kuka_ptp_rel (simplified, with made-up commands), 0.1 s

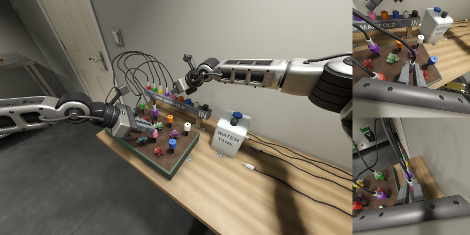R joints 98 21 -104 73 -88 32 10, 641 7 167, 54 54 -64, 71 -71 0, 12. L joints 94 62 -102 123 -89 32 -7, 428 93 138, 33 -69 -64, -91 -42 -1, 12. Torso joints 415. Base. Head 0 40. Camera 123 0 438, 77 0 -64, 0 -100 0

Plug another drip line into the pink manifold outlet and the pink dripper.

R: PTP_REL {A1 -0.34, A2 -0.23, A3 -0.19, A4 -0.29, A5 -0.17, A6 -0.07, A7 -0.07}
R: GRIP(0.2)
L: PTP_REL {A1 -0.20, A2 -0.31, A3 -0.15, A4 -0.34, A5 -0.12, A6 0.11, A7 0.04}
L: GRIP(0.0)
